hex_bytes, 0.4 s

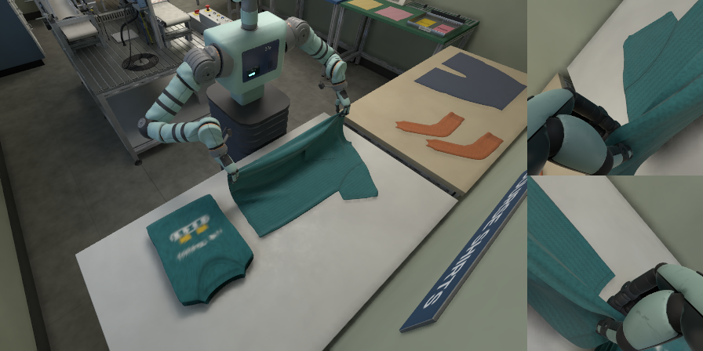R -118 767 600, -5 100 7, 62 8 -78, 0, tips 14 35 103, 18 47 105, 4 48 105. L 360 767 987, -5 100 7, -63 -8 77, 1, tips 13 -36 103, 17 -49 105, 4 -49 105. Base. Camera 928, 0 78 62, 100 0 0

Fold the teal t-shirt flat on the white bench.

80D674A466F67FE7EBFFF80080080080080080080080080083A962A2B93F82C839FFF800800800800800800800800800800800800
